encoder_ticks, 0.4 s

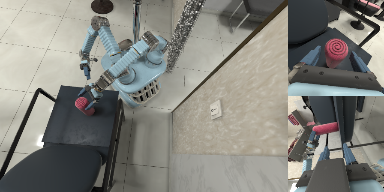R joints 24 -68 -120 116 25 82 -57, -110 -413 491, 92 -40 0, 0 0 -100, 47. L joints -74 61 10 69 10 18 153, 144 -533 651, -8 -82 -57, -99 10 -1, 94. Torso joints 172. Camera 551 -495 1461, -24 32 -92, 63 77 10
2316,1270,681,3371,2330,2979,1404,47,1202,2736,2165,2832,2167,2250,3786,94,172

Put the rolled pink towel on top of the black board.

2316,1270,681,3371,2330,2978,1405,47,1219,2605,2163,2926,2180,2292,3785,94,172
